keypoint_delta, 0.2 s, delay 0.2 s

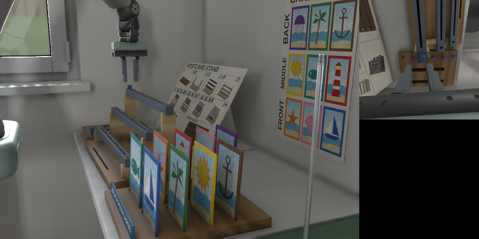R -168 121 1185, 0 100 0, -92 0 -40, 26. Base. Camera 348, 0 22 98, 100 0 0

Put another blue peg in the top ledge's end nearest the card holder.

R513540554499500499498500501 B500500500
